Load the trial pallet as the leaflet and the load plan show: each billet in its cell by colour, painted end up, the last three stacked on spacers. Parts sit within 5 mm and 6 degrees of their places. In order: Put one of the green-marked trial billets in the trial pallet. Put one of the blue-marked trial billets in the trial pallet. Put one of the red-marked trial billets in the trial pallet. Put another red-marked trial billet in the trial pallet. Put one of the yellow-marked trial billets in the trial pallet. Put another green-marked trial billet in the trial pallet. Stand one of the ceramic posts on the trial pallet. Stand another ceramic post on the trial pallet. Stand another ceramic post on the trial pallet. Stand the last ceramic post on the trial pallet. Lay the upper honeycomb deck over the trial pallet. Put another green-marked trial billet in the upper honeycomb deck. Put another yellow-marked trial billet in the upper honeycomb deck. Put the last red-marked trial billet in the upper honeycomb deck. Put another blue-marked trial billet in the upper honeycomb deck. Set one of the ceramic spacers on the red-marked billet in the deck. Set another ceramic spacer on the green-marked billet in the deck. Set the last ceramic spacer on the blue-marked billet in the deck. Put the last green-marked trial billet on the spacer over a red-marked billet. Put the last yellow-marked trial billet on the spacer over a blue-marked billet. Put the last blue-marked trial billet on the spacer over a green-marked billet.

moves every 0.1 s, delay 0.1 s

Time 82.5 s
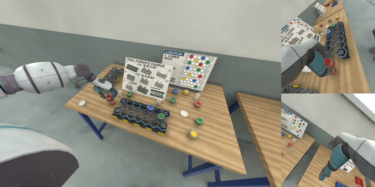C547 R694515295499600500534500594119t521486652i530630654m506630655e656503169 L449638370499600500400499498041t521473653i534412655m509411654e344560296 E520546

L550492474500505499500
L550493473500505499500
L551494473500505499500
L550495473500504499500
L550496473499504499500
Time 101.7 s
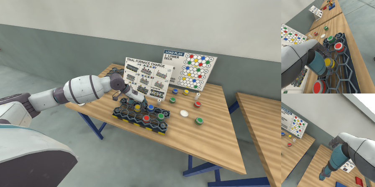C547 R694515295499600500534500594119t521486652i530630654m506630655e656504169 L496647356500600500400500500041t521473653i534412655m509411655e367590313 E520546

hold
L500501500
L500505500
L500508500
L500508500e501500501
L500505500
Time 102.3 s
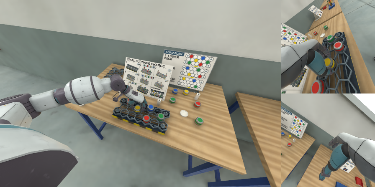C547 R694515295499600500534500594119t521486652i530630654m506630655e656504169 L496650356500600500400500500041t521473653i534412655m509411655e367591313 E520546

L500504500t502481496i499511498m500509497
L500502500t501493499i500504499m500503499
Lt500501500i500499500m500499500
hold
Li499499500m500499500
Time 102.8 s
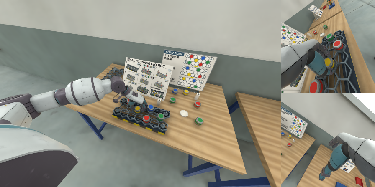C546 R694515295499600500534500594119t521486652i530630654m506630655e656504170 L496652357500600500400500500045t521476653i534410655m509410655e367591313 E520546

Lt500500499i500499500m500499500
Lt500502500i500497500m500497500
Lt500506500i500492500m500493500
L500500500i500494500m500494500
Lt500503500m500497499
Li500500499m500500499
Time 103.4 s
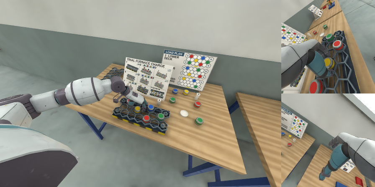C546 R694515295499600500534500594119t521486652i530630654m506630655e656504170 L496652356500600500400500500057t521481653i534403655m509403654e367591313 E520546

L500497500m500501500
L500491500
L501481501
L503471501
L511467505500499500500t500503500i500496500m500496500
L523471510499497500500t500504500i500495500m500495500
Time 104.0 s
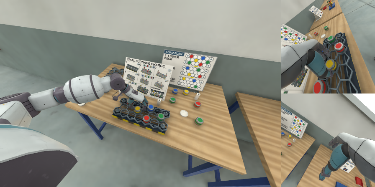C546 R694515295499600500534500594119t521486652i530630654m506630655e656504170 L497642357500600501400500499058t521481653i534403654m509403654e368589315 E520546

L536480516499496500500
L546489520500495500500
L551495521500495500500
L552498520500495500500
L552501520501496500500
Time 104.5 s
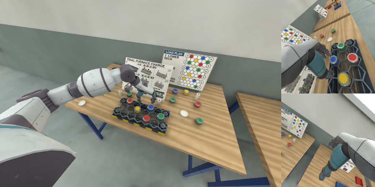C547 R694516295499600500534501594119t521486652i530630654m506630655e656503169 L516636365500600499400500492065t521485653i534399654m509399654e388597328 E520546

L552502520501497500500e550511523
L552504519501497500500e550508521
L552505520501497500500
L552506520501497500500
L551507520501497499500
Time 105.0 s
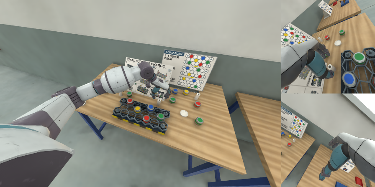C546 R694515295499600500534500594119t521486652i530630654m506630655e656503170 L543637375499600499401499487065t521485653i534399654m509399654e414601338 E520546

L550510520
L549514520502498499500
L542519517502498500500
L531525513
L518526509
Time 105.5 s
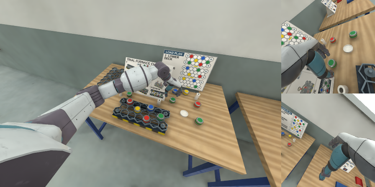C546 R694515295499600500534500594119t521486652i530630654m506630655e656503170 L566644384499600499401499483065t521485653i534399654m509399654e437604342 E520546

L507521505501499499500
L501513501
hold
hold
hold
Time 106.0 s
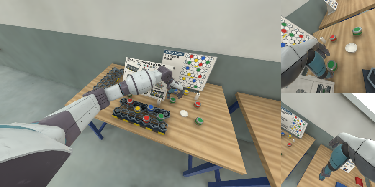C546 R694515295499600500534500594119t521486652i530630654m506630655e656504170 L570651386500600500402500482065t521485653i534399654m509399654e440607340 E520546

hold
hold
L500507501
L500514502t500497500i500502500m500502500
L500520501t500494500i500505500m500505500
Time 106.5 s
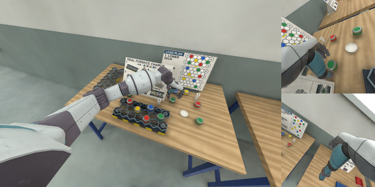C546 R694515295499600500534500594119t521486652i530630654m506630655e656504170 L569654386500600500402500482065t521484653i534399654m509399654e440608340 E520546

L501518501i500505500
L501514500t500495500i500505500m500505500
L500510499i500505500m500505500
L500505499t500497500i500505500m500505500
Lt500497500i500504500m500505500
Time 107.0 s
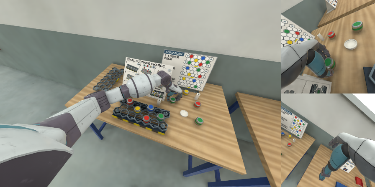C546 R694515295499600500534500594119t521486652i530630654m506630655e656504169 L569660386500600500402500482051t521478653i534407654m509407654e440610338 E520546

Lt500497500i500504500m500505500
Lt500497500i500499500m500499500
Lt500496500m500499500
Li499502500m500503499
L500500500t501487498i499508499m500509498
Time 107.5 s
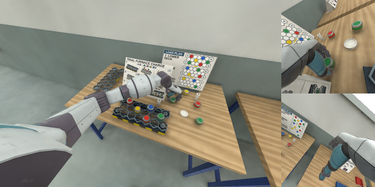C546 R694515295499600500534500594119t521486652i530630654m506630655e656504170 L570660386500600500402500482045t521474653i534408654m509409655e440610338 E520546

Lt502478495i499513498m500513496
Lt502476494i499513498m500513496
L500497500t502475494i499513498m499514496
L500491500
L497479499i498513497e494490506
L491465497m500513496
L480457494500501500500
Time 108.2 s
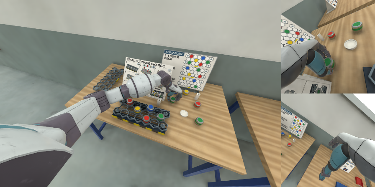C547 R694515294499600500534500594119t521486652i530630654m506630655e656503169 L569656386500600500402500482041t522473653i534411655m508411654e438607339 E520546

L467460489
L457466486500502500500
L452474484
L449479484
L448483483
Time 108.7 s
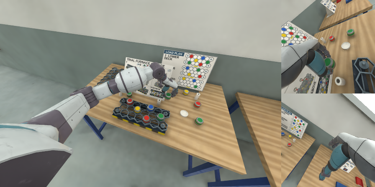C547 R694515295499600500534500594119t521486652i530630654m506630655e656504169 L548638379501600501401501484041t522473653i534411655m509411654e417603338 E520546

L447485483499501501500
L447487482e448486485
L447488482e448484483
L446491482e447483480
L446493482e448482477
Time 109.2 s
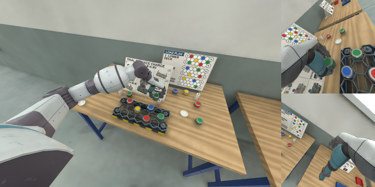C547 R694515295499600500534500594119t521486652i530630654m506630655e656504169 L522633371500600501401500485041t522473653i534411655m509411654e391596330 E520546

L446494482e448480474
L446495481e449477471
L446498481e449474469
L446501481499499500500e451470467
L447504481e453466465
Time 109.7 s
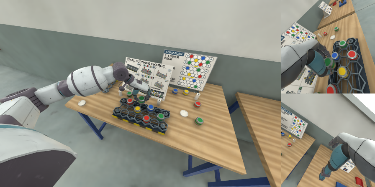C547 R694515295499600500534500594119t521486652i530630654m506630655e656504169 L498632362500600501401500485041t522473653i534411655m509412654e365584315 E520546

L448508481499499500500e456464464
L450514481499499500500e461463465
L458522484e471468472
L470526488499499501500e482480480
L483525494e491492489
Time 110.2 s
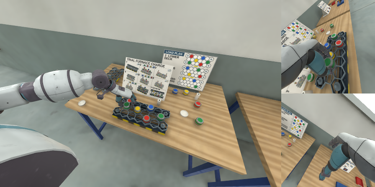C546 R694515294499600500534500594119t521486652i530630654m506630655e656504169 L474639354501600501401501483041t522473653i534411655m509412654e348568300 E520546

L492521496
L497511499500500500500
L500502500
hold
hold
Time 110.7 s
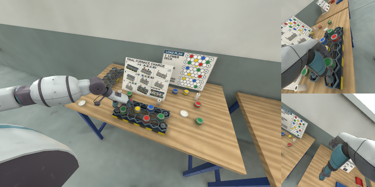C547 R694515295499600500534500594119t521486652i530630654m506630655e656504169 L471647352500600500402500483041t522473653i534411655m509412654e347569298 E520546

hold
L501502500t501474493
L501506500
L501508500
L500507500
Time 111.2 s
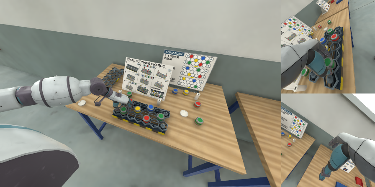C547 R694516295499600500534500594119t521486652i530630654m506630655e656504169 L471649352500600500402500483041t521473653i534411655m509411654e347570298 E520546

L500505500
L500505499t501481495i499509498m500509497
L500503499t500493499i500503499m500503499
Lt500501500i500499500m500499500
hold
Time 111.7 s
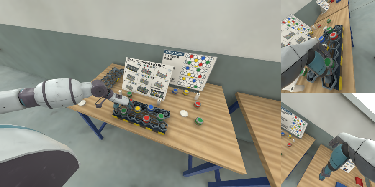C546 R694515295499600500534500594119t521486652i530630654m506630655e656504170 L471652353500600500402500483044t521474653i534410654m509410655e348571299 E520546

Li500499500m500499500
Lt501500500i500499500
Lt500502500i500497500m500497500
L500500500t500506500i500494500m500493500
Lt500506500i500495500
Lt500503500i500498500m500497500
hold
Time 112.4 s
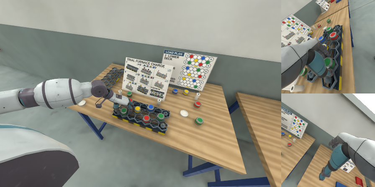C546 R694516295499600500534500594119t521486652i530630654m506630655e656504170 L471652352500600500402500483057t521481653i534404655m509403655e348571299 E520546

L500496500
L500489500
L499478502
L498468505
L494465516t500495500i500504500m500504500
